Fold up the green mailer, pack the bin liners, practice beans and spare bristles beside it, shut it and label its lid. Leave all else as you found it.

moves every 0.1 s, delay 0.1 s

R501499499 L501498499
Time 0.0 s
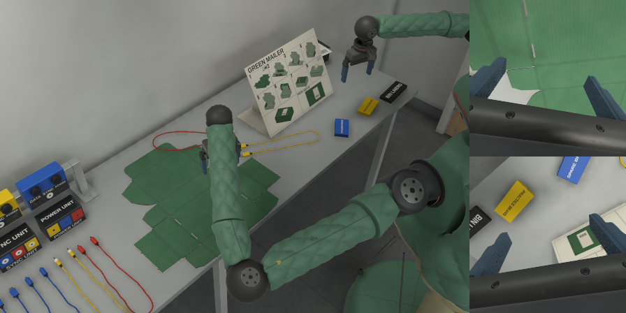C545 R619779640500600500410500457110e741741668 L487795533500600500410500457110e509785417

R501497499 L501497500
R501494500e496497501 L501493500e498493503
R502489500e496492501 L502488500e498487502
R502484499e496487501 L502483499e499482502
R502479499e495483501 L502479499e499479502
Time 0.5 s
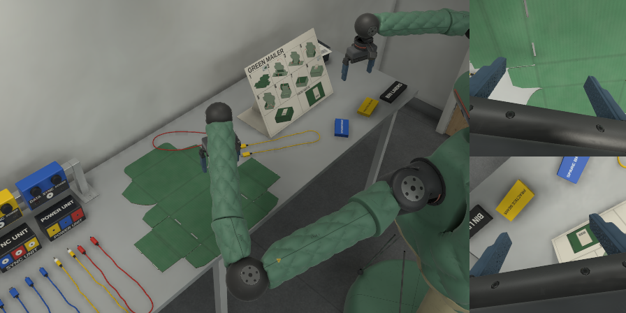C545 R619773640500600500410500457110e741737668 L487790533500600500410500457110e509781418

R501475499e495479500 L501475499e498475503
R501474499e495480500 L501473500e497476504
R501475500e495481500 L501474500e497479505
R501478500e495482501 L501477500e498479504
R501478500e495481501 L502478500e499477502
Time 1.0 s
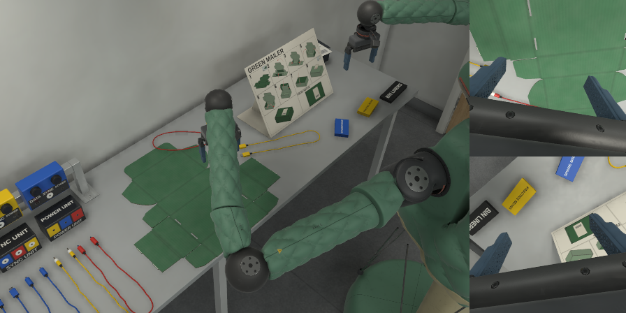C545 R619762640500600500410500457110e741725668 L487779533500600500410500457110e509769418

R502477499e496481501 L502477499e499475502
R502477499e496481501 L502476499e498476503
R502477499e495480501 L501476499e498476503
R501477500e495480501 L501476500e498475503
R501476500e495479501 L501476500e498474503
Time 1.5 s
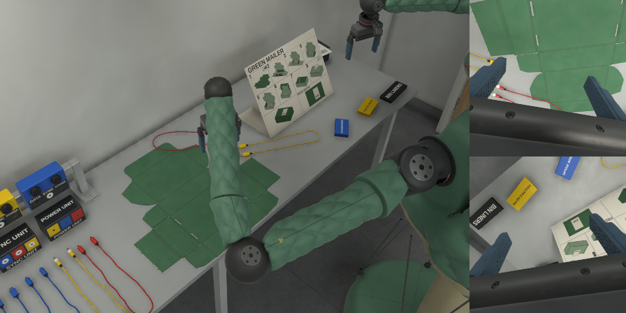C545 R619749640500600500410500457110e741713668 L487765533500600500410500457110e509757418

R501476499e495479501 L502476500e498474503
R502475499e495479500 L502475499e498475503
R502477499e495481500 L502476499e498477503
R502480499e495484501 L501480500e498479503
R501480500e495483501 L501480500e498478503
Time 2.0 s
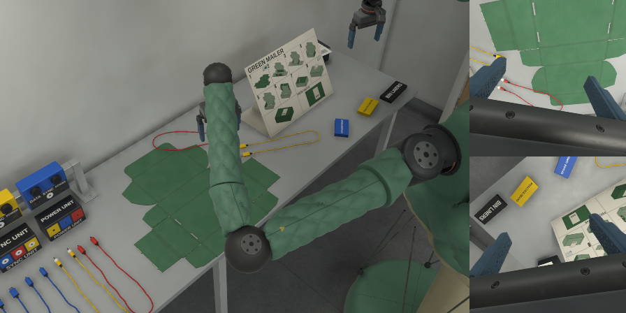C545 R619737640500600500410500457110e741702668 L487754533500600500410500457110e509746418

R501480500e495483501 L501479499e498478503
R502479499e495482501 L502478499e498478503
R502477499e495481501 L502476500e498476503
R502477499e495480501 L502476500e498476503
R501477499e495480501 L502477499e498475503
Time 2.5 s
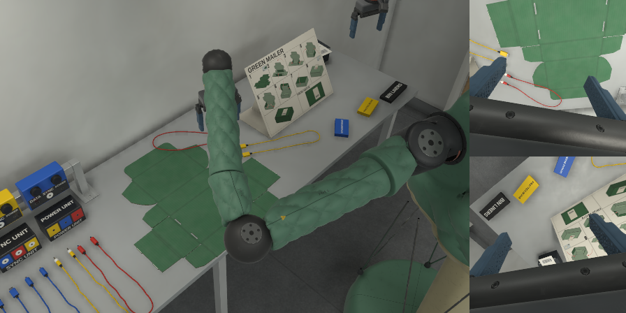C545 R619726640500600500410500457110e741690668 L487742533500600500410500457110e509734418

R501480500e495482501 L501480499e499476502
R502485500e495485501 L501484499e499478502
R502489499e495490501 L502488500e498484503
hold
hold
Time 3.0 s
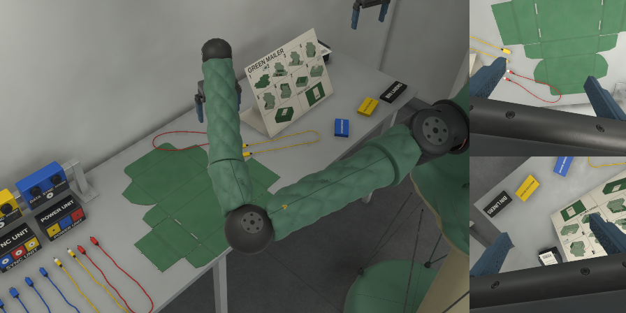C545 R619720640500600500410500457110e742683668 L487737533500600500410500457110e510726417

hold
L501497499
hold
hold
hold
hold
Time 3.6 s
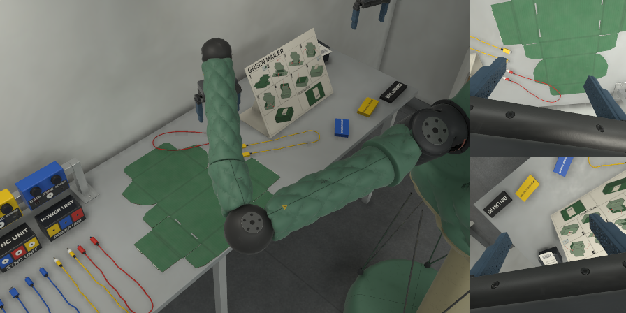C545 R619720640500600500410500457110e742683668 L487737533500600500410500457110e510726417

hold
L502499500
L502500500
L502500500
L502500500
L503500500501499500500
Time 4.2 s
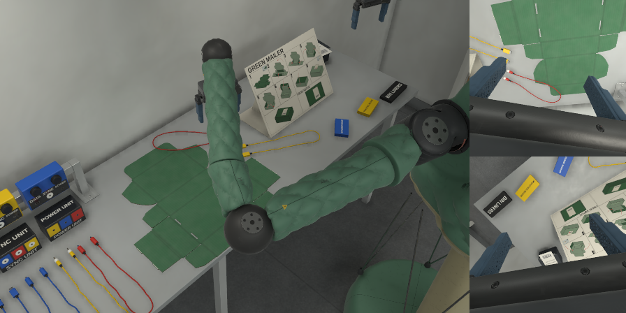C545 R619720640500600500410500457110e742683668 L487738534500600500410500457110e510727417

L503500501501499499500
L503500501e497502506
L502501501
L502502501
L503503501501499499500
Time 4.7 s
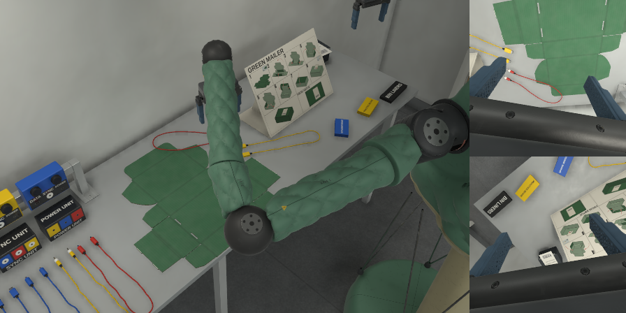C545 R619720640500600500410500457110e742682668 L488740534501600500410501456110e510728418

L504502501e498502504
L504502502e497504506
L503503502501499499500e497502507
L503503502e498501503
L504504502e497501506
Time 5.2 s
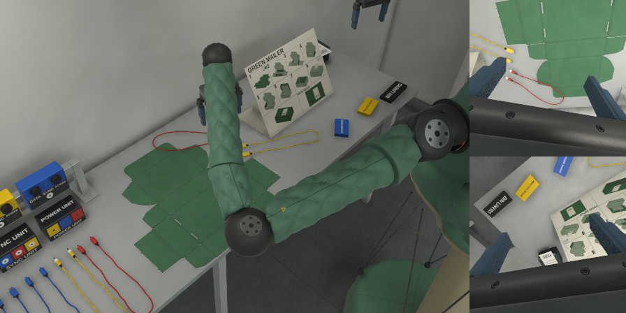C545 R619720640500600500410500457110e742682668 L489742536503600502411504455110e510731418

L505504503501500499500e497502506
L505504504501499499500e497501506
L505504504501499499500e497501506
L505505504501499499500e497502507
L505505504501499498500e497503507
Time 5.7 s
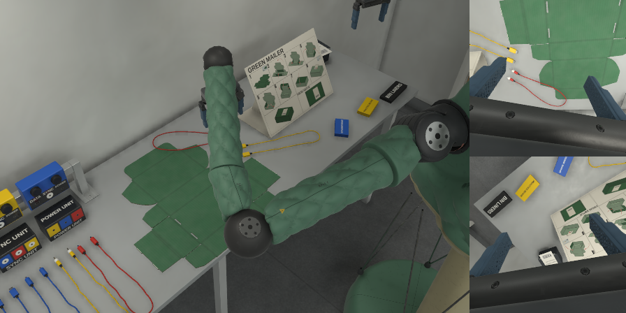C545 R619720640500600500410500457110e742683668 L491746538505600503412506453110e509734419

L505505504e497501506
L506505505501500499500e497501506
L506505506501500499500e497503505
L506505506501499498500e496502508
L507506506501499498500e497502506
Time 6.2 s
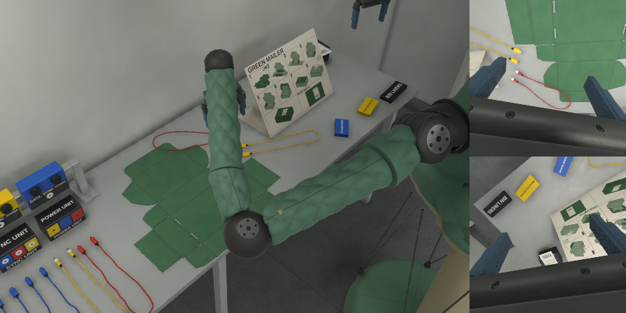C545 R619720640500600500410500457110e742683668 L493750541509600505413510452110e509738421

L507506507e497503506
L508506508501500499500e496502508
L508506508502499498500e497503506
L508506508e497503506
L508506508501500498500e496502509
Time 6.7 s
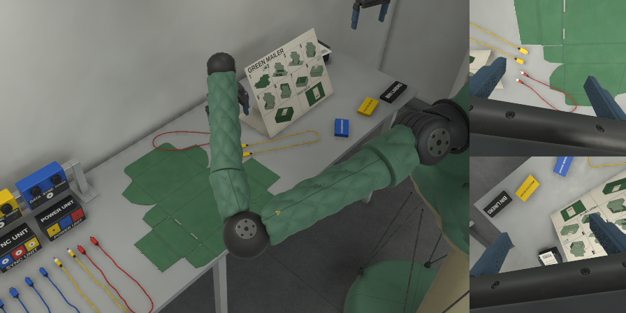C545 R619720640500600500410500457110e742682668 L496754546511599507413513452110e508742424

L509506509501500498500e496501508
L509505510501500498500e495501510
L510505510501500498500e495501510
L510506511e495501510
L510505511501500499500e495500510
